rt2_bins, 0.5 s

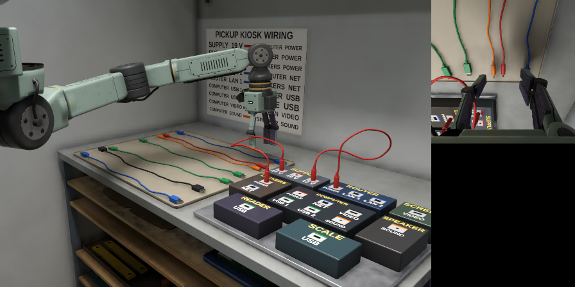R 853 -96 885, 0 -7 -100, 100 1 0, 66. Base. Camera 6 -833 1207, 64 71 -28, 74 -67 -1

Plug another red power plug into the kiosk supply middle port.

0 130 132 105 128 128 128 200 128 128 128
